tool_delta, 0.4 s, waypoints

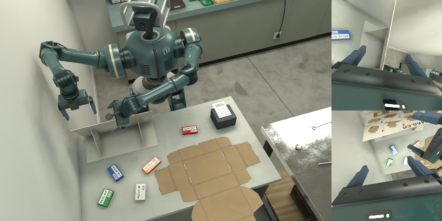R -440 854 735, 0 100 0, 97 0 24, 110. L -337 979 803, -62 73 28, -21 -50 84, 110. Base. Camera 1284, -6 76 65, 100 8 0

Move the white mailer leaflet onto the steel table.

R500500500 L482501528500500499462 B500500500
